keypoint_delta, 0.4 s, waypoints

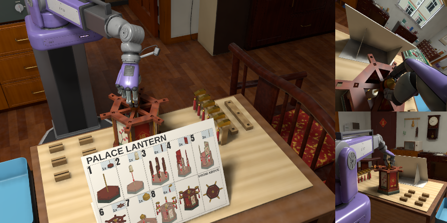R -122 771 992, 1 100 1, -13 1 -99, 23, tips 14 28 122, 23 66 123, 6 66 123, -8 29 68, -16 31 59. Base. Camera 1803, 0 64 77, 100 1 0

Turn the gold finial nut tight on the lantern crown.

R501500501517500468478500525t502512497i499496499m500493498r500499495l500500498 B500500500
